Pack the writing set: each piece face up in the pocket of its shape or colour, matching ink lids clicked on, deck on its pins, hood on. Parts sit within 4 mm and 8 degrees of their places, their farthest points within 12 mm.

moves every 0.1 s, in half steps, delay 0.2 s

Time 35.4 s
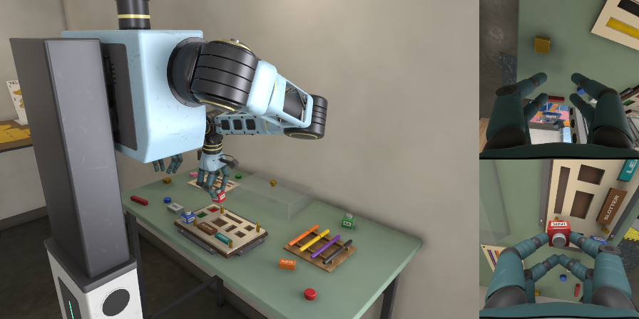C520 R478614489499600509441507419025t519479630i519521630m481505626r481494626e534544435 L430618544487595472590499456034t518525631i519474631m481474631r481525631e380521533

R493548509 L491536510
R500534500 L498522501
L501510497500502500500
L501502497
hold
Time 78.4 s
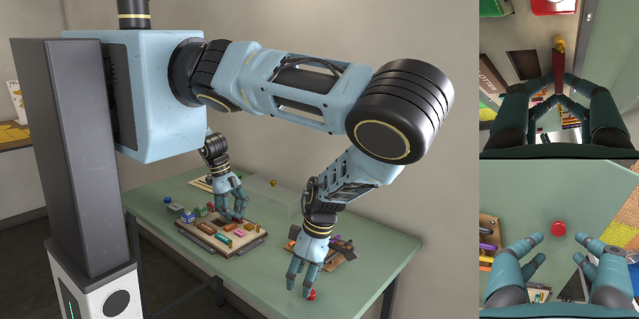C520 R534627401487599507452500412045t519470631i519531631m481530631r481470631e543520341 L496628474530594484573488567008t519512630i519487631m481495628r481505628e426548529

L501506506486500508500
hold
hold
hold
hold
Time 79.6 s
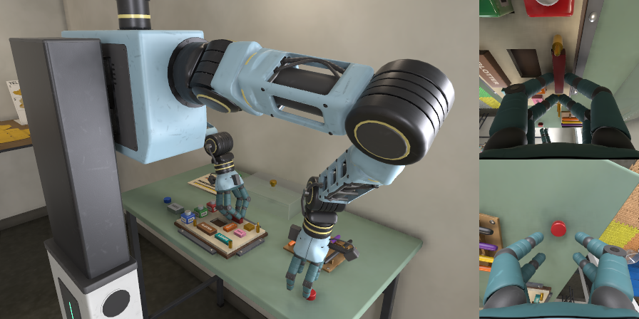C520 R534627401487599507452500412045t519470631i519531631m481530631r481470631e543520341 L497628474524594474573500568013t519515631i519485631m481492628r481507628e426547530

L445442545501496502500t500507500i500492500m500487502r500514502
L415458560503496503500m500493501
L393476565503494503500m500496501r500504501
L379490562503494503500
L372498557502494504500
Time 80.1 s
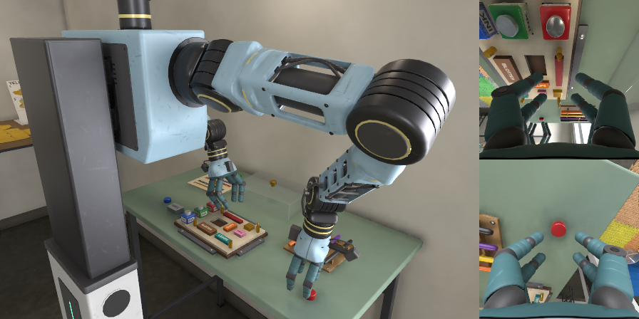C520 R534627401487599507452500412045t519470631i519531631m481530631r481470631e543520341 L490618481524594475572500570046t519531631i519469631m481472631r481528631e417540535

L368502547502496506500r500501500e371456492
L369508538504496505500
L381520527504496505500
L399534519
L432544509502498504500
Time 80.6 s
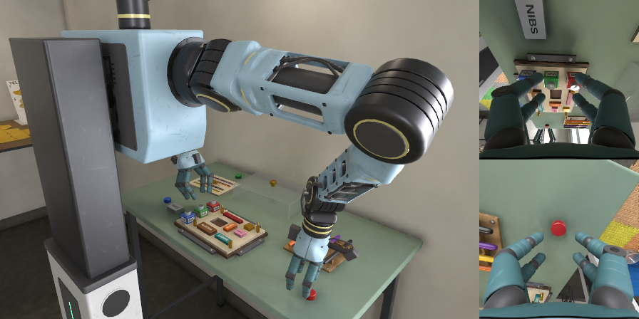C520 R534627401487599507452500412045t519470631i519531631m481530631r481470631e543520341 L461618493523595479569499573045t519531631i519469631m481470631r481530631e384530534

R500500500 L460546504501498502500
L484534498
L493518499
hold
hold
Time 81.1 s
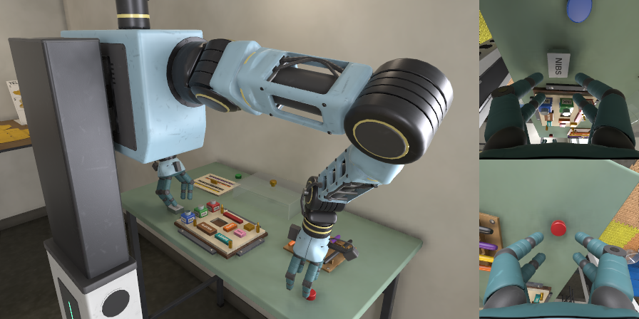C520 R534627401487599507452500412045t519470631i519531631m481530631r481470631e543520341 L449626495522595480567500574045t519531631i519469631m481470631r481530631e379530531

hold
L497506499500502500500
L498512501500504500500
L497522499500506500500
L499524498
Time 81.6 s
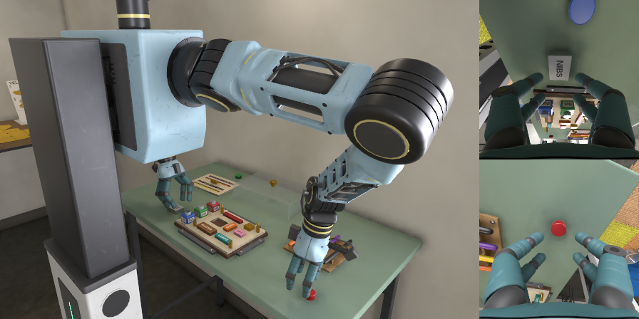C520 R534627401487599507452500412045t519470631i519531631m481530631r481470631e543520341 L449627495522596480567500574045t519531631i519469631m481470631r481530631e379531531

L499522498
L497516499
L497508499
hold
hold
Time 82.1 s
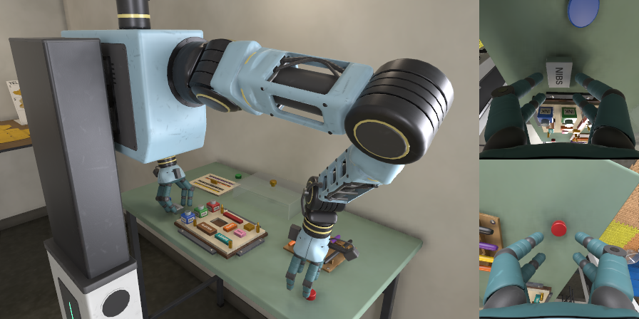C520 R534627401487599507452500412045t519470631i519531631m481530631r481470631e543520341 L449631495521596479569500572045t519531631i519469631m481470631r481530631e382533532

hold
hold
hold
L501500497
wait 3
Lt500494500i500506500m500505500r500494500
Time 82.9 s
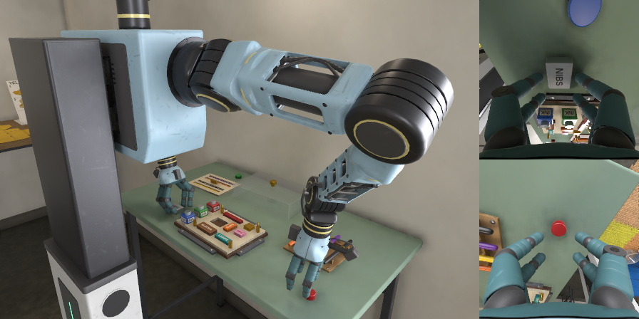C520 R534627401487599507452500412045t519470631i519531631m481530631r481470631e543520341 L449632495521596480569500572045t519531631i519469631m481470631r481530631e382533532

L497500499t500489500i500511500r500490500
Lt500493500m500505500r500495500
Lt500495500i500505500m500505500r500495500
Lt500501500i500499500m500505500r500497500
Lt500496499i500507498m500505498r500494498
Lt500488496i500520493m500516494r500483494
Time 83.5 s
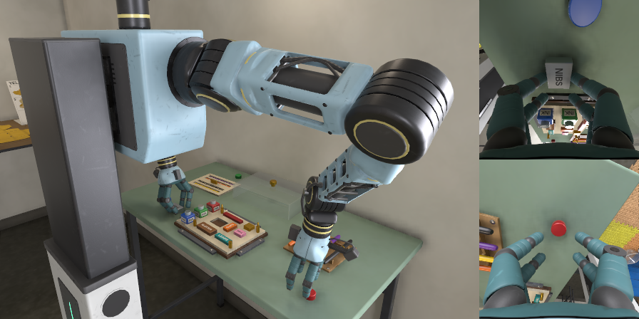C520 R534627401487599507452500412045t519470631i519531631m481530631r481470631e543520341 L449632495521596480569500572031t519523631i519476631m481475631r481523631e382533532

L500498500t500480492i500531487m500526488r500473487
L503482501t500479491i500532485m500526488r500474487
L509462501502500499500t500478491i500533484r500483491
L527440497t500479492i500534484m500513494r500487494
L551426487504502500500e527484517
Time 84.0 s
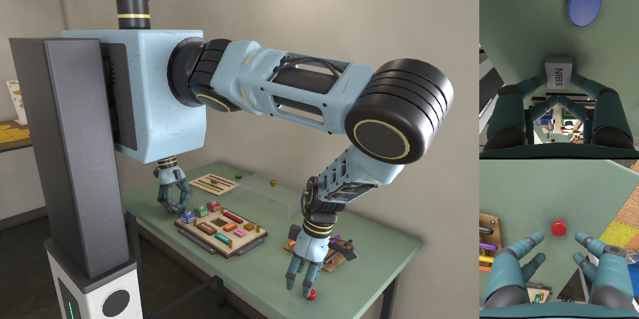C520 R534627401487599507452500412045t519470631i519531631m481530631r481470631e543520341 L450631495521596479569500572027t519521630i519477631m481494625r481505625e382533532

L580428475506502499500i500533485
L601440457506504499500t500480493i500532486m500512494r500489494
L611460440508502499500t500482494i500530487m500510495r500491495
L613476424507504497500t500483495i500528489m500508496r500492496
L606492412507502497500t500484495i500527490m500507497r500494497e651550492
